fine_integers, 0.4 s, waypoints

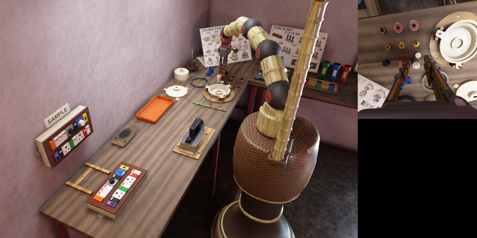R 500 -652 110, 0 0 -100, 8 100 0, 40. Base. Camera -48 1205 1122, 35 -72 -61, -90 -44 0
50017,-65151,10984,1253,31380,-61,4000,0,0,0

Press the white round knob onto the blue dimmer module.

50215,-64897,2503,1482,31396,5,4000,-2,40,1
